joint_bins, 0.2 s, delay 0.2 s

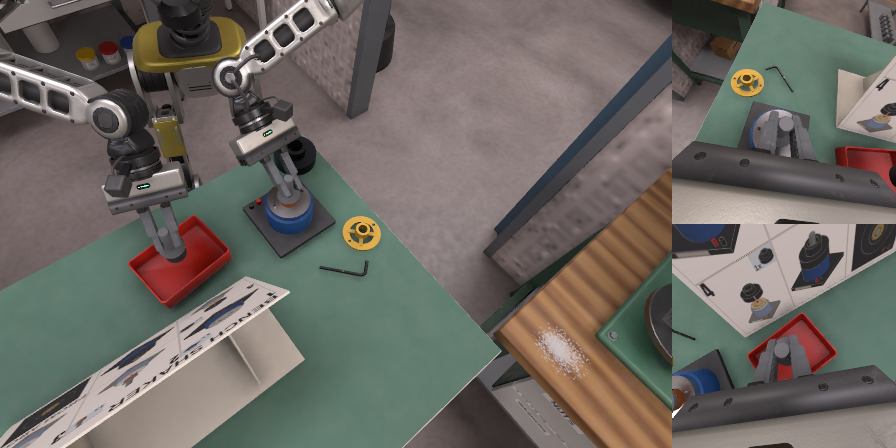R joints 100 23 -103 86 -112 64 -115, 602 -71 124, 57 5 -82, 9 -100 0, 17. L joints 113 24 -122 107 59 -79 115, 536 149 121, 64 32 -70, 44 -90 0, 17. Torso joints 416. Camera 947 69 741, -45 20 -87, 26 96 9

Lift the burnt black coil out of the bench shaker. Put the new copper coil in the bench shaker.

128 128 128 128 128 128 128 0 127 128 128 128 127 128 128 116 128
